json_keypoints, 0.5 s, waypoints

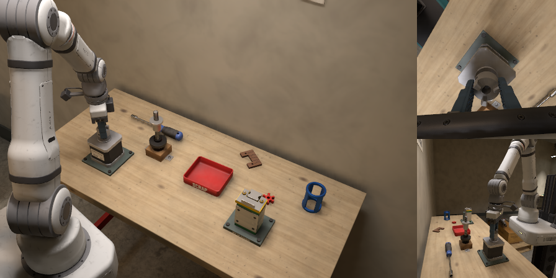R 399 255 126, -1 -1 -100, 57 82 -1, 38. Base. Camera -126 -651 1012, 55 48 -68, 67 -74 2
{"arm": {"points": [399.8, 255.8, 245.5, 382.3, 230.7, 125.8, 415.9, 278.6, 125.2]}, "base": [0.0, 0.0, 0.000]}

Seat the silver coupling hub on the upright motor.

{"arm": {"points": [399.2, 256.0, 232.9, 393.0, 246.2, 113.1, 404.5, 262.7, 112.8]}}
